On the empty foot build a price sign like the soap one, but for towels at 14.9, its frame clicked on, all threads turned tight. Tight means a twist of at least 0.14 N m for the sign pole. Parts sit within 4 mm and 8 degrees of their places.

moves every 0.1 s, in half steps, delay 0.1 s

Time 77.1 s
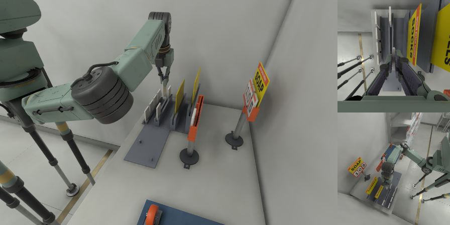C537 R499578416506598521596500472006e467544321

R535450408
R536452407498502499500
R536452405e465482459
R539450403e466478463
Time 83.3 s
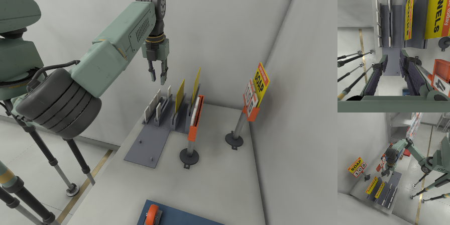C537 R491571405506598519596500471030e458538310

R485554594e555536561
R485554594e554538565
R485554594e545524568
R485554594
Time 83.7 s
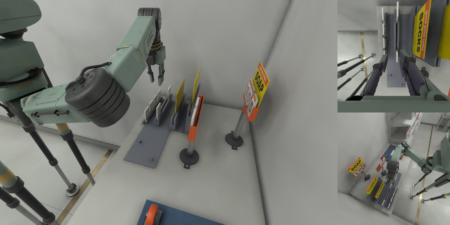C537 R488581422506598519596500471030e469544324

R486554590
R487558588
R488564580
R490572560
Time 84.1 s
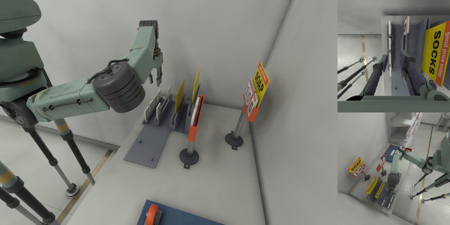C537 R486593440506598519596500471030e474546339

R493576540
R498564518
R500546506
R502530501
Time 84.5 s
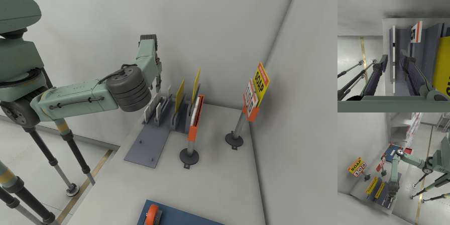C537 R485607446506598520596500471030e477552344

R501516498
hold
R500500500
hold
hold
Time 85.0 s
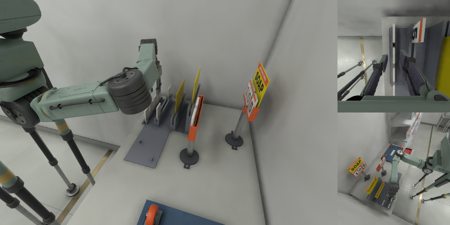C537 R485609446506598520596500471030e477552343

R500510500500500500492
R500522500
R500540500
R500548500
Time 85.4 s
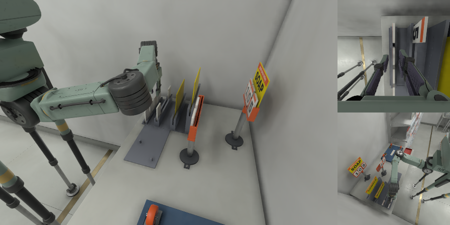C537 R485613446506598520596500471022e477554343

R500544500500498500500
R500530500
R501514498
hold
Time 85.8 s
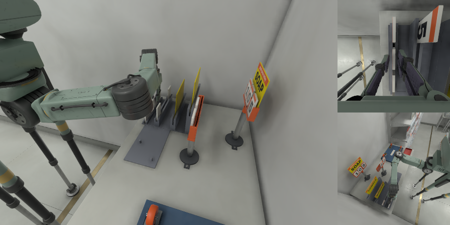C537 R485620446506598520596500472022e478558343

R500500500
R500500500500500500478
hold
R500500500
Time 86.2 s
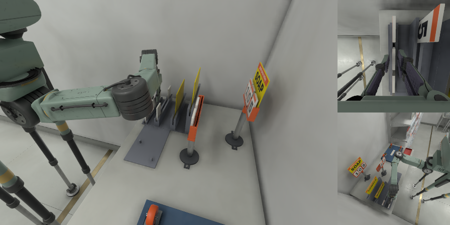C537 R485620446506598520596500472016e478558343

hold
hold
hold
hold
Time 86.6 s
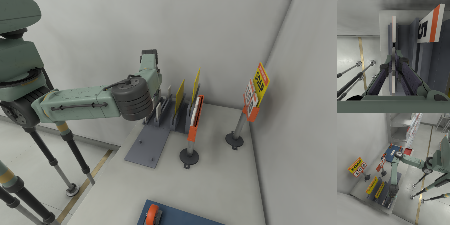C537 R485620446506598520596500472006e478558343

hold
hold
hold
R500486500
R500470500
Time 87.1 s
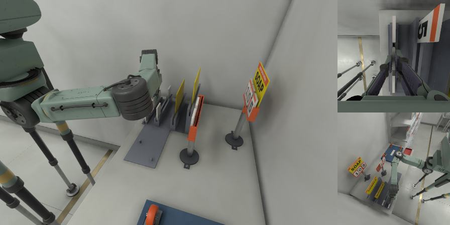C537 R485620446506598520596500472006e478557343

R500448500
R501430498
R504410495
R509396486
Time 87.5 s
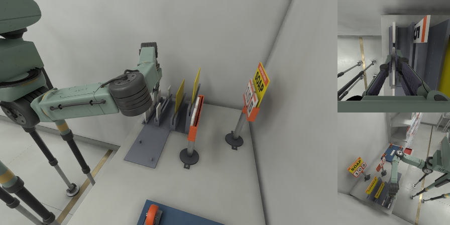C537 R485608445506598520596500472006e476551343

R519398468
R530406449
R540422431
R548436421
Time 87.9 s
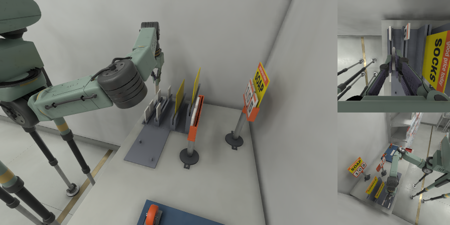C537 R489587438506598520596500472006e472543336

R549448417e481500443
R550450414500502500500
R551448412
R553448412
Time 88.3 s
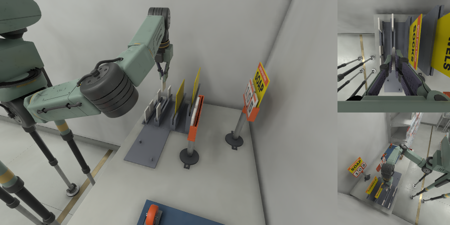C537 R500576420506598521596500471006e468543325

R553448412
R550450414
R551448412
R553448412
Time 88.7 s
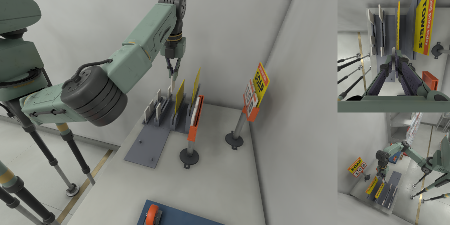C537 R510565402506598521596500471006e464541318

R555452413
R554458415
R556470415
R557484420
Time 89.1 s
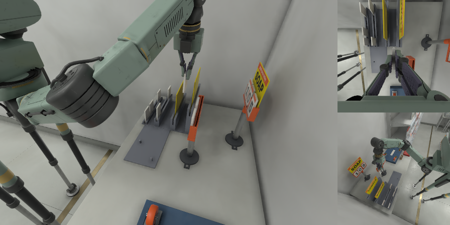C537 R521555384506598521596501471006e461539315

R548498440
R534506461
R517510482
R506510494
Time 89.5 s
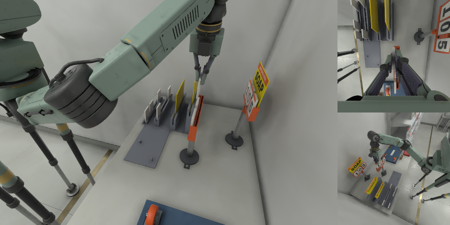C537 R530555372506598520596500471006e462540315

hold
hold
hold
R500502500
R500504500
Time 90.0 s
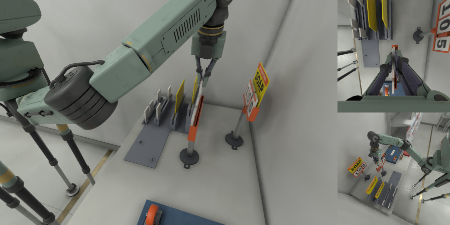C537 R530556372506598520596500471006e462540315

R498506499
R497508501
R499510502
R500510500
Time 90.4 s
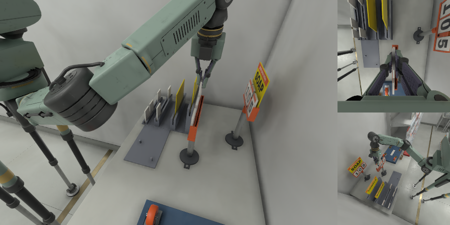C537 R530557372506598520596500471006e462541314

R501510498
R500506500
hold
hold
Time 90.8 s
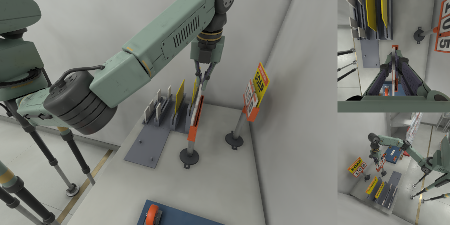C537 R530559372506598520596500471006e462542314

R500500500
R500502500
R500510500
R500522500
R501536498
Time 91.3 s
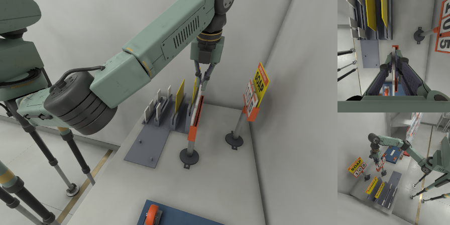C537 R530561372506598520596500471006e462543313

R501542498
R500538500
R499530502500500500516
R500518500
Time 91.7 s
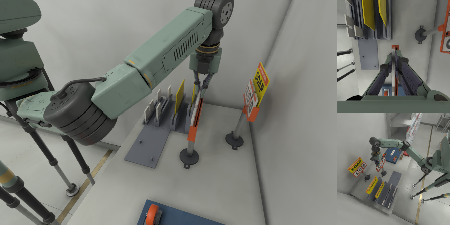C537 R530568372506598520596500471006e462547310

R500506500
hold
hold
hold
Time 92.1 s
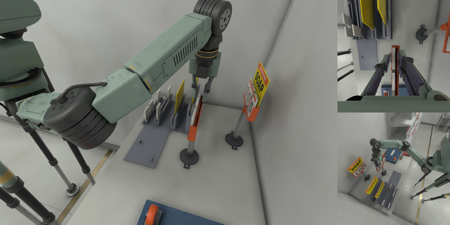C537 R530570372506598520596500471022e462547310

hold
hold
hold
hold
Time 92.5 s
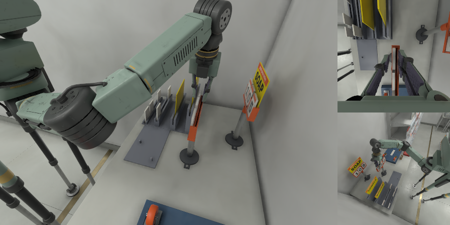C537 R530570372506598520596500471022e462547310

hold
hold
R500488500
R500472500
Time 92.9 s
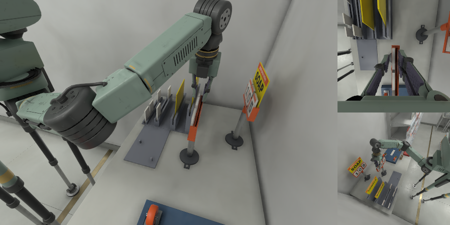C537 R530569372506598520596500471022e462547310

R500452506
R501442515502500501508
R504452537504500499500
R507472561509500497500
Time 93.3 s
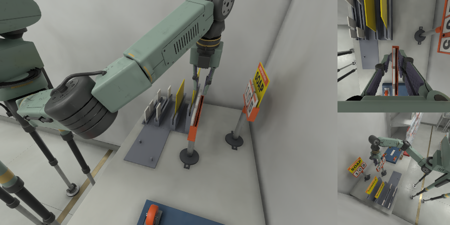C537 R531560374506598521596500471024e463541315

R510486588512500496500
R513494604515500494500
R514504615516500495500
R514512615516500495500
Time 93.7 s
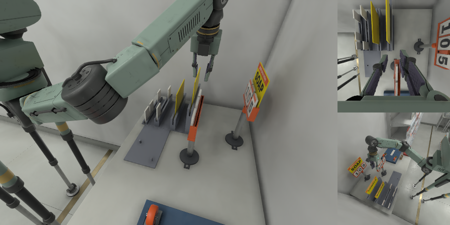C537 R533557393509595529596500471030e468542325

R512520608514500496500
R512524601512500496500
R509524581509500497500
R507520555507500498500
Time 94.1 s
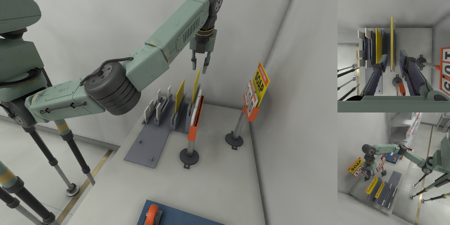C537 R535561415511592538596500472030e472545334

R504512531505500497500
R503506516
R500502506
hold
